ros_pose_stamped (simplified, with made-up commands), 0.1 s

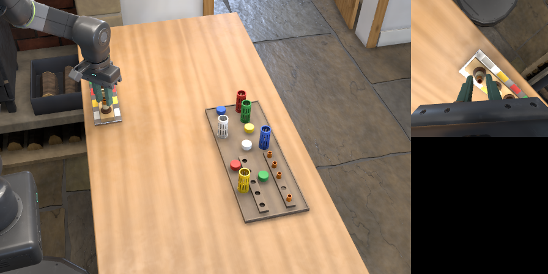R 401 264 66, 0 0 -100, -72 69 0, 25. Base. Camera 359 -895 1040, 20 68 -71, 96 -28 0
pose: {position: {x: 0.4012, y: 0.2635, z: 0.0656}, orientation: {x: 0.393, y: -0.920, z: 0.000, w: 0.001}}
gripper: {position: 0.0249}
base: {forward: 0.0000, left: 0.0000, turn_left: 0.000}

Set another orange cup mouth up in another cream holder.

pose: {position: {x: 0.4084, y: 0.2556, z: 0.0886}, orientation: {x: 0.392, y: -0.920, z: 0.000, w: 0.000}}
base: {forward: -0.0001, left: -0.0001, turn_left: 0.000}
